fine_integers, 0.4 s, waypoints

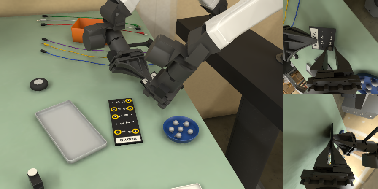R 449 -68 34, -16 86 -49, -25 45 86, 5. L 441 -9 23, 25 -44 -86, -58 65 -50, 23. Camera 776 644 563, -32 -73 -60, -93 38 3
44856,-6788,3428,4650,-26678,-15765,532,44056,-893,2288,-10135,27719,-7874,2286

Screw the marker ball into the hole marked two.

44846,-6767,3432,4651,-26678,-15763,0,44085,-1026,2366,-13094,26984,-8140,1516
